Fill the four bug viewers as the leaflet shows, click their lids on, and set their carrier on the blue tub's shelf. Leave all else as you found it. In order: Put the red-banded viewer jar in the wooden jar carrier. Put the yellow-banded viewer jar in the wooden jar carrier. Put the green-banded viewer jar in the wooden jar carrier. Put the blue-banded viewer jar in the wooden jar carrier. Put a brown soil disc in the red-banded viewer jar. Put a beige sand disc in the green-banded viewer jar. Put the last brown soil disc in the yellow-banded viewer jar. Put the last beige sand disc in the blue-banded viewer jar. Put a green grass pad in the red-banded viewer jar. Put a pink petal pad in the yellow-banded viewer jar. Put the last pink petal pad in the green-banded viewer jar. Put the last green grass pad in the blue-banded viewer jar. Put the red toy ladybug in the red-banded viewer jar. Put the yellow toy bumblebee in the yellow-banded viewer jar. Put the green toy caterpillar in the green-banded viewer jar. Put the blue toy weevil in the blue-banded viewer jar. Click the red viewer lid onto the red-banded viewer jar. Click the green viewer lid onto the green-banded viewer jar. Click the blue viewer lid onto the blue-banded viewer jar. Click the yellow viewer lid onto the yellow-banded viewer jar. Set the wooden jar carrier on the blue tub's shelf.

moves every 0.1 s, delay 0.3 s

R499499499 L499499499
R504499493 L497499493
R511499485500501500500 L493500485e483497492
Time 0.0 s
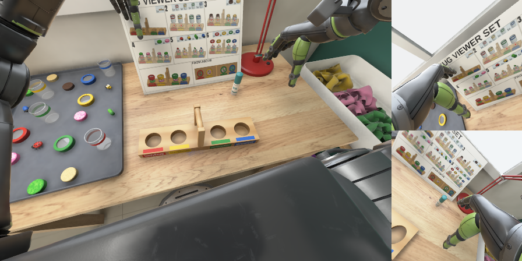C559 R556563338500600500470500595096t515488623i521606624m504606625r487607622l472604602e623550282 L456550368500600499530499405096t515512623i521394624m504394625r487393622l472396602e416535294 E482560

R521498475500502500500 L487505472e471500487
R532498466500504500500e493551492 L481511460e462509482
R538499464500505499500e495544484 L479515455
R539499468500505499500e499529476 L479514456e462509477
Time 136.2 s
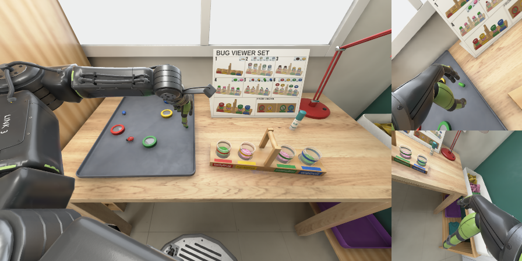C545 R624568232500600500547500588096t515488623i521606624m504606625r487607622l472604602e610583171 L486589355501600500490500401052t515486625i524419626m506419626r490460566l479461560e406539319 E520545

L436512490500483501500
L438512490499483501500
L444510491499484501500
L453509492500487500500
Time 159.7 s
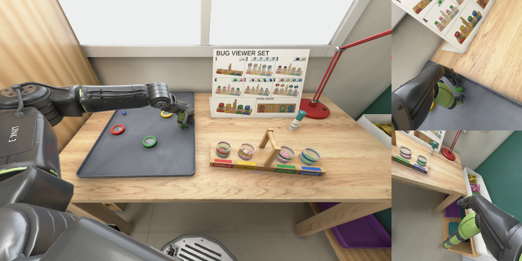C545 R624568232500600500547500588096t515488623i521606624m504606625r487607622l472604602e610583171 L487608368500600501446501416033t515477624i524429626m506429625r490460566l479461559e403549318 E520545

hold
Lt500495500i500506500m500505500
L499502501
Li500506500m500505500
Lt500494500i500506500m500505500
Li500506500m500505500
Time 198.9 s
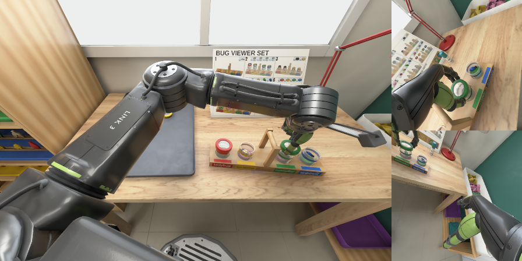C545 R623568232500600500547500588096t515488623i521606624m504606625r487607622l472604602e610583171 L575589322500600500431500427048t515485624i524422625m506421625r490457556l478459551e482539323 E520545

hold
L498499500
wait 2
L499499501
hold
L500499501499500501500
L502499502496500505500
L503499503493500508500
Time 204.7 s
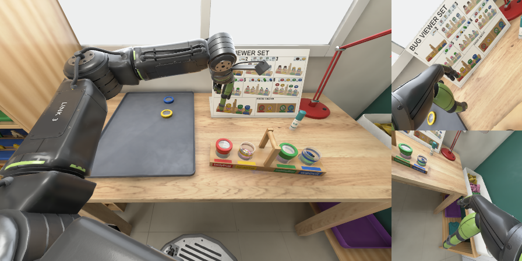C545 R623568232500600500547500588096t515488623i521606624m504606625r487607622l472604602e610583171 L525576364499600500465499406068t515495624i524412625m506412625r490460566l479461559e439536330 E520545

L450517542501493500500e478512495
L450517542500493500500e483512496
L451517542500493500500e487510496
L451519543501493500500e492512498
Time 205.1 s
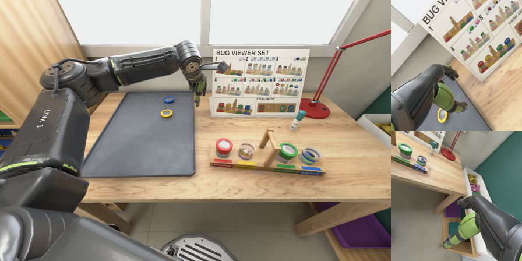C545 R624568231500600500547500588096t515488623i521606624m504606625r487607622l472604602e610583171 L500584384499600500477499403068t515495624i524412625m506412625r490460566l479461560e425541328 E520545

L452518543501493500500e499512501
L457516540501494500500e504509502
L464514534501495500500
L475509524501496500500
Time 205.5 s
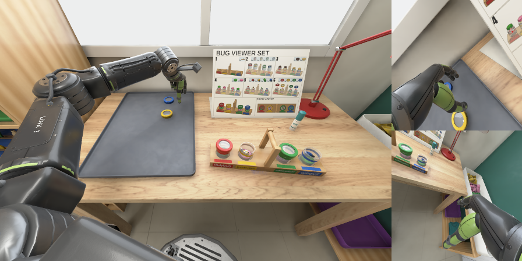C545 R624568231500600500547500588096t515488623i521606624m504606625r487607622l472604602e610583171 L479593403499600499487499401068t515495624i524412625m506412625r490460566l479461560e419547327 E520545

L485506515
L494502507
hold
L500499500
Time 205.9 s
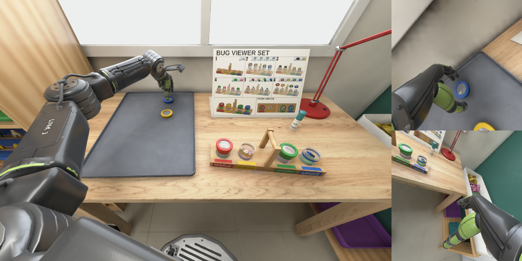C545 R624567231500600500547500588096t515488623i521606624m504606625r487607622l472604602e610583171 L462599417500600499495499400068t515495624i524412625m506412625r490460566l479461560e422550328 E520545

hold
L500501500
L501508501
L501515501
L501517501
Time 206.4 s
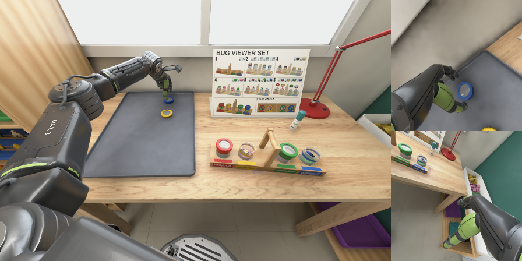C545 R624568231500600500547500588096t515488623i521606624m504606625r487607622l472604602e610583171 L461599419500600500495500400068t515495624i524412625m506412625r490460566l479461560e423551328 E520545

L500516501
L500510500
hold
hold
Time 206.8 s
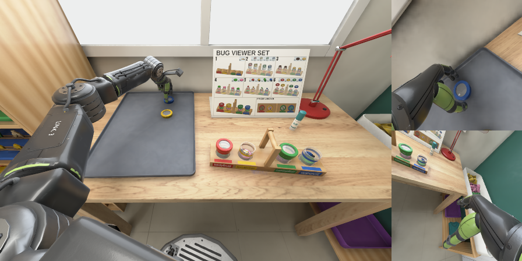C545 R624568231500600500547500588096t515488623i521606624m504606625r487607622l472604602e610583171 L461605420500600500495500400068t515495624i524412625m506412625r490460566l479461560e424554328 E520545

L499499500
Lt500494500i500505500m500505500
hold
Lt500494500i500505500m500505500
Lt500495500i500505500m500505500
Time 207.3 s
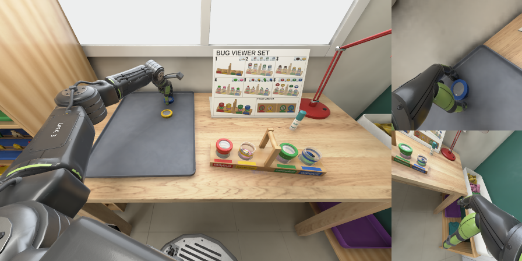C545 R624568231500600500547500588096t515488623i521606624m504606625r487607622l472604602e610583171 L461608420500600500495500400068t515495624i524412625m506412625r490460566l479461560e424555328 E520545

Lt500496500i500505500m500505500
Lt500496500i500505500m500505500
Lt500499500i500501500m500501500
Lt501485498i499506499m500506498r500500498l500499499
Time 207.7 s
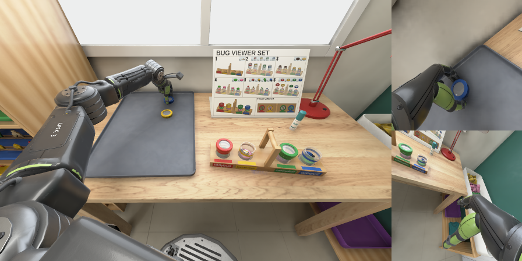C545 R624568231500600500547500588096t515488623i521606624m504606625r487607622l472604602e610583171 L461607420500600500495500400055t515488624i524418625m506418625r490460566l479461560e424555328 E520545

L500498500t502469494i499513498m500513497r500500497l500500497
L502489498t503460489i498519497m500519495r500500497
L506479494500501500500r500500497l501500497
L517470483500504500500t504460488i498522496m499521494r500500497e492484498
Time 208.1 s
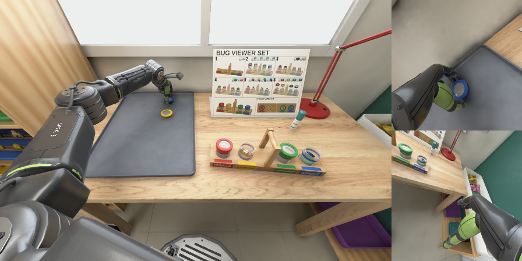C545 R624568231500600500547500588096t515488623i521606624m504606625r487607622l472604602e610583171 L461607420500600500495500400051t515487624i524421625m506420625r490460566l479461559e424555328 E520545

Re501501502 L528466473500507500500r500500497l501499498e489481495
L537468464500510500500m500521494r500500497l500500498e489485495
L543473459499511500500e495487497
L548475458499512500500r500499497l500500498e500487498
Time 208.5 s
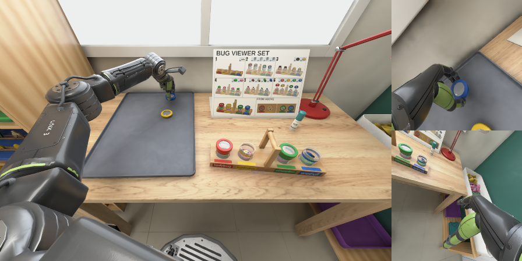C545 R624568231500600500547500588096t515488623i521606624m504606625r487607622l472604602e610583170 L467598415500600500491500400048t515485624i524422625m505421625r490460561l479461556e422552327 E520545

L550480458499512500500e508490502
L553480459499512499500e514489504
L553482461499513500500t504459487m500520494r499499499l500499499e519489505
L554484463500513500500e524490506
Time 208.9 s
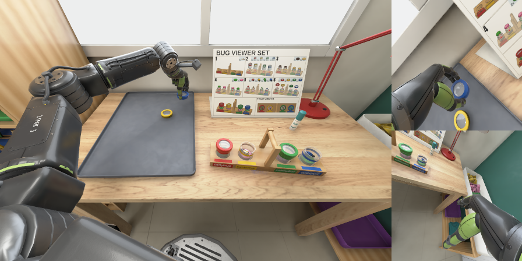C545 R624568231500600500547500588096t515488623i521606624m504606625r487607622l472604602e610583171 L483587400499600500477500403048t515485625i525422625m506422625r491460559l479461553e419545326 E520545

L556485465500512500500e531491507
L558487467499512499500r500499499l500499499e535490506
L558489468499512499500
L558490469500512500500
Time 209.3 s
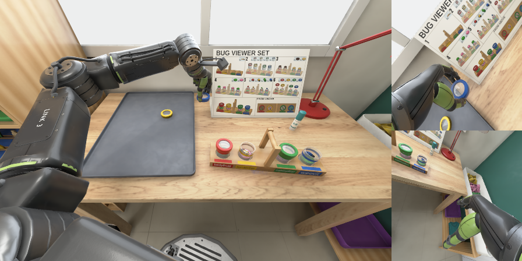C545 R624568232500600500547500588096t515488623i521606624m504606625r487607622l472604602e610583171 L510579380499600501457500410048t515485624i525422625m506421625r490459557l478460552e427540328 E520545

L559491470500512500500
L559493469500512499500
L558496468500512499500e548496495
L557498466500512500500e547495491
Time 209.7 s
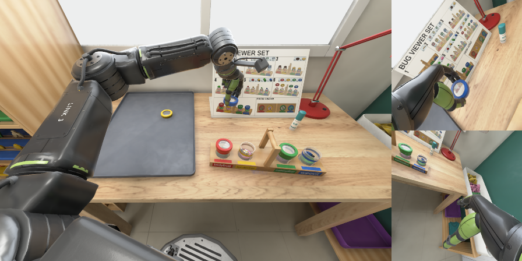C545 R623568232500600500547500588096t515488623i521606624m504606625r487607622l472604602e610583171 L536574366499600500441500419048t515485624i525422625m506421625r490458556l478459551e444536331 E520545

L555501463500512500500e547497488
L553504460500512499500
L550507458500512499500
L547511455500512499500
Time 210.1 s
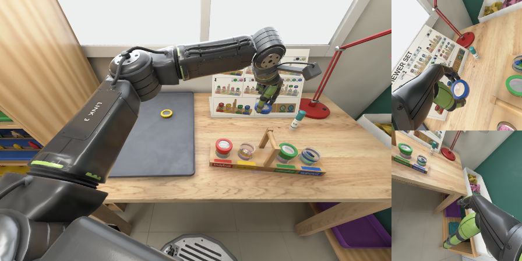C545 R623568232500600500547500588096t515488623i521606624m504606625r487607622l472604602e610583171 L558573354499600500429499430048t515485624i525422625m506421625r490458556l478459551e465535329 E520545

L544516455500511499500
L537521459500510499500e535508482
L528524466500508499500t505459487r500499500e527509485
L516521480501505499500e517511491
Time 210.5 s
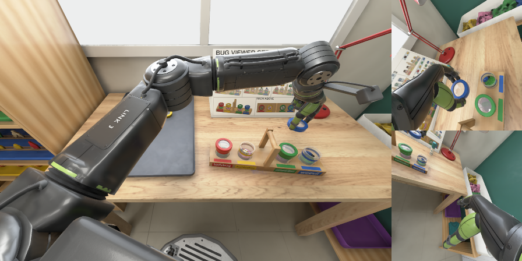C545 R623567232500600500547500588096t515488623i521606624m504606625r487607622l472604602e610583171 L581576335499600500417499444048t515485625i525422625m506421625r490458556l478459551e484537322 E520545

L506517491
L501509498
hold
hold
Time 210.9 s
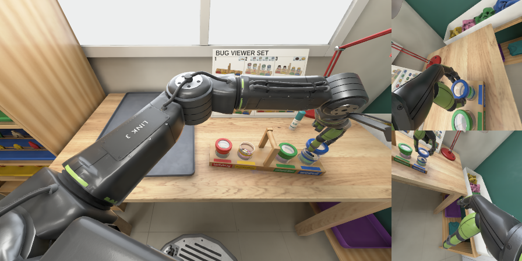C545 R623568232500600500547500588096t515488623i521606624m504606625r487607622l472604602e610583172 L594586321500600500411500454048t515485625i525422625m506421625r490457556l478459551e495541316 E520545

hold
L496499499501501495500
L493500498502501490500
L492502499503500489500
L494504499504500490500
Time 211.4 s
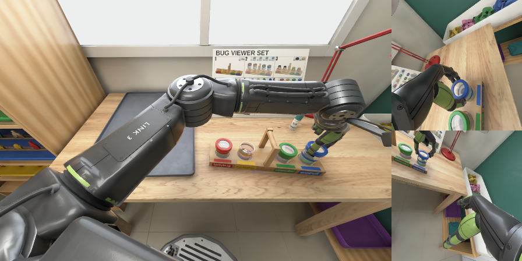C545 R623568232500600500547500588096t515488623i521606624m504606625r487607622l472604602e610583172 L595588320500600500411500454048t516485625i525422625m506421625r490457556l478459551e496543316 E520545

L497504498503500493500
L499503499
L500502501
L501501502
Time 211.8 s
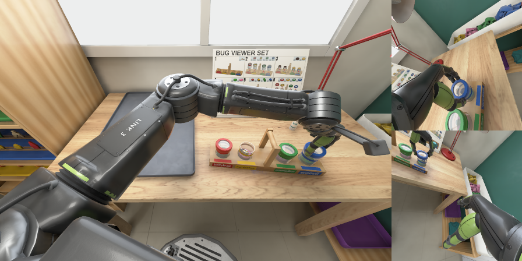C545 R623568232500600500547500588096t515488623i521606624m504606625r487607622l472604602e610583171 L593589320515599505412516455048t516485625i525422625m506421625r490457556l478459551e488545322 E520545

L502501501
L502500501499500501500
L501501502498500504500
L501501502497500507500
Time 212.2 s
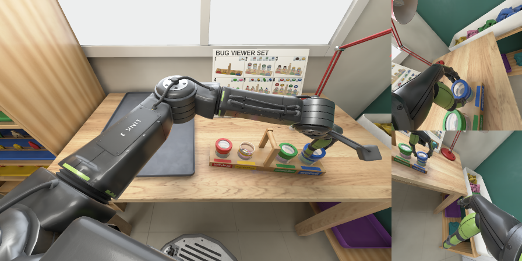C545 R623568232500600500547500588096t515488623i521606624m504606625r487607622l472604602e610583171 L593591320518598506412519456048t516485625i525422625m506421625r490457556l478459551e487546322 E520545

L502501501496500508500
L501502501496500509500
L500502501496500507500
L500500500497500505500
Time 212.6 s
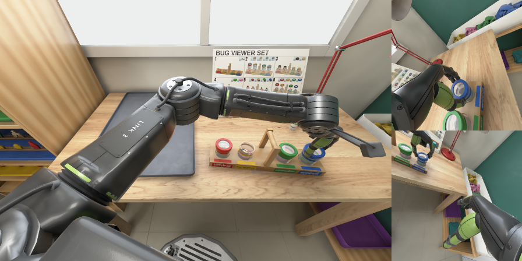C545 R623568232500600500547500588096t515488623i521606624m504606625r487607622l472604602e610583171 L594591320512599503411512455048t516485625i525422625m506421625r490457556l478459551e490546320 E520545

L499500501
hold
hold
hold
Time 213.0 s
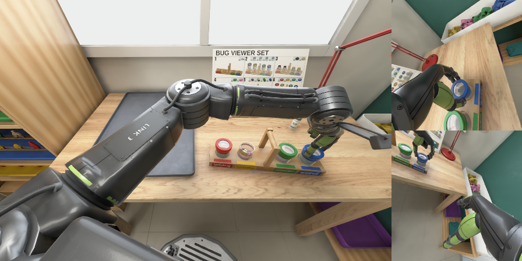C545 R623568232500600500547500588096t515488623i521606624m504606625r487607622l472604602e610583172 L594592320501600497411500455048t516485625i525422625m506421625r490457556l478459551e495546317 E520545

L499501500
L499504500
L499506500
L499508500
L499509500
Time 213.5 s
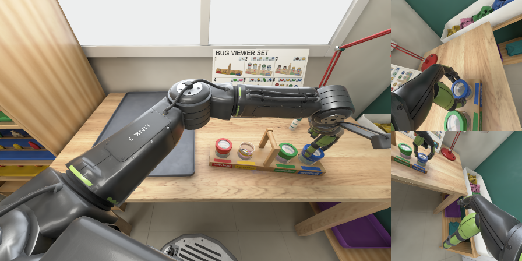C545 R623568232500600500547500588096t515488623i521606624m504606625r487607622l472604602e610583172 L594593320501600497411499455048t516485625i525422625m506421625r490457556l478459551e495546317 E520545

L499510500
L499511500
L499511500i496522495m500519495
L499511500t503460487i497521495m499520494
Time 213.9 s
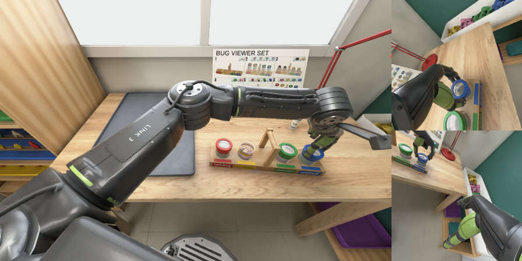C545 R623568232500600500547500588096t515488623i521606624m504606625r487607622l472604602e610583172 L595593320501600498411500455048t516485624i525422625m506421625r490457556l478459551e495546317 E520545

hold
hold
L498506500t502479496i499510499m501510498
L498502500t501500500i500500501m501500500
Lt500502500i500498500m501498500
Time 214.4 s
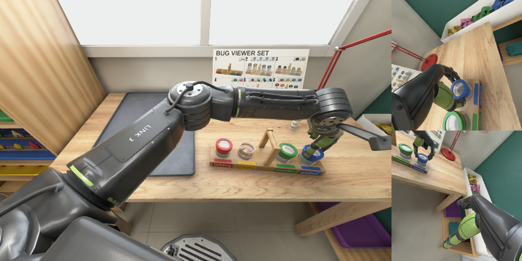C545 R623568232500600500547500588096t515488623i521606624m504606625r487607622l472604602e610583172 L595593320502600498411500455048t515485624i524422625m505422625r490457556l478459551e495547317 E520545

L498500500t500504500i500497500m500497500
L498491501t500511499i499491499m500491500r500501502l500501501
L497480504500499500500t500510500i499488500m500488501r500502504l501503503
L490474516500497500500t500506500i500493500m500493500r500501503l501502505
